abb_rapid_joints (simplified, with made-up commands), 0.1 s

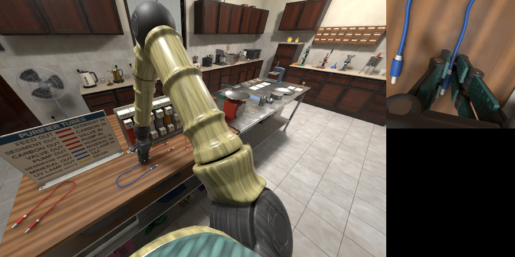R joints 135 16 -5 111 10 -23 74, 677 -319 28, 3 20 -98, 99 -14 0, 14. Torso joints 654. Base. Head -54 36. Camera 102 -71 675, 48 -65 -59, -81 -59 0
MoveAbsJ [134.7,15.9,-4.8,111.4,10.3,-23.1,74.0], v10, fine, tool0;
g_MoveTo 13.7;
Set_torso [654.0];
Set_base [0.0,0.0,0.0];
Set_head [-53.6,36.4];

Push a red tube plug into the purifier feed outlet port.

MoveAbsJ [136.1,15.3,-4.9,111.9,10.5,-23.9,74.3], v60, fine, tool0;
g_MoveTo 0.1;
